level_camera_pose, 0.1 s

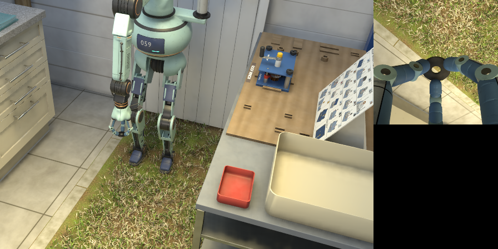R -216 1191 1530, 0 100 0, -2 0 -100, 25, tips 0 -18 146, 19 10 146, -20 12 146. Base. Camera 1755, 5 59 80, 100 -8 0
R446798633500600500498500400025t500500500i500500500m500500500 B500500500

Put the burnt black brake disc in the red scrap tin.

R444783628500600501505501400011t500511495i484492492m516491492
